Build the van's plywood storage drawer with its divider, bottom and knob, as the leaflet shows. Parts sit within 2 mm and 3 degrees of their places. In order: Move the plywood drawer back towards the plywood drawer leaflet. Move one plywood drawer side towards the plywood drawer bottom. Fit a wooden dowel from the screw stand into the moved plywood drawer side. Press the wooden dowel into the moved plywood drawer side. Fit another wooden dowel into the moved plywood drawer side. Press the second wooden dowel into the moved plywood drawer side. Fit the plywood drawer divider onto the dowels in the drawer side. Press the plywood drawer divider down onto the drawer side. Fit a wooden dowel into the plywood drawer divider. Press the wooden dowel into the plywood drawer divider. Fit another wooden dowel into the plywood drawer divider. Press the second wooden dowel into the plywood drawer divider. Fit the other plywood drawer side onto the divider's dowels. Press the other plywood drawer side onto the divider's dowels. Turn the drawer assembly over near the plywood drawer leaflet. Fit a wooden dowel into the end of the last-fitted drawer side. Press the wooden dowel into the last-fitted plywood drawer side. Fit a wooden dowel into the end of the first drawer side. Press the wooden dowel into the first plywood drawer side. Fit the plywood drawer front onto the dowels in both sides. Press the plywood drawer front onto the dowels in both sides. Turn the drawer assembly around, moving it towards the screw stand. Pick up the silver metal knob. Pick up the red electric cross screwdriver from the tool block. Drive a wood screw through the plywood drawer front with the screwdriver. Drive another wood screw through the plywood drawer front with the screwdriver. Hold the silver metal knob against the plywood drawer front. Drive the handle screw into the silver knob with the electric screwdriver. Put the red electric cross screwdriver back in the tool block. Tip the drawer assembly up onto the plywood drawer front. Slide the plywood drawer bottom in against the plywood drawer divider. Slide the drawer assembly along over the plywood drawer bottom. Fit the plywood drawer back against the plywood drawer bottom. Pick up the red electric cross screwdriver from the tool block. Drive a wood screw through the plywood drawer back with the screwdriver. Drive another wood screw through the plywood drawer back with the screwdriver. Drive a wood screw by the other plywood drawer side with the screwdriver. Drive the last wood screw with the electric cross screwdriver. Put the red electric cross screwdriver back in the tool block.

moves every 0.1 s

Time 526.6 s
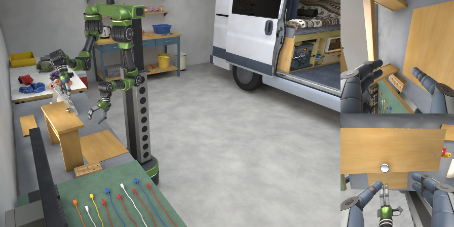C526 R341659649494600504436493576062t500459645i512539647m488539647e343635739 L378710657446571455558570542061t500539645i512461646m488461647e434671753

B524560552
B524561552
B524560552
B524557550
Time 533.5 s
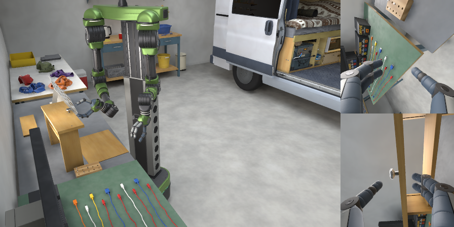C526 R352687652418500443500600500063t500459645i512539647m488539647e365672756 L453709600466571438539570559061t500539645i512461646m488461647e472671708

R481500490500500501500
R483500490
R484500490
R484499490
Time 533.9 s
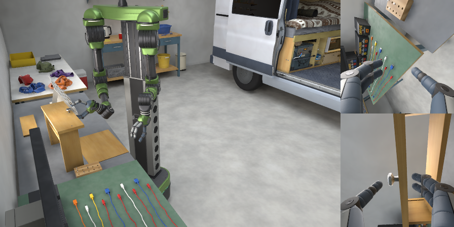C526 R346687649418499443499600500063t500459645i512539647m488539647e367672755 L453710600466571438539570559061t500539645i512461646m488461647e472671708

R486499491
R490499494
hold
hold
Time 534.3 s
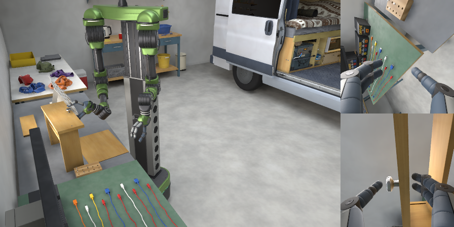C526 R342687645418499443499600500063t500459645i512539647m488539647e369672754 L453710600466571438539570559061t500539645i512461646m488461647e472671708

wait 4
R501500501
hold
hold
hold
Rt500505500i500495500m500495500
hold
Rt500505500i500495500m500495500
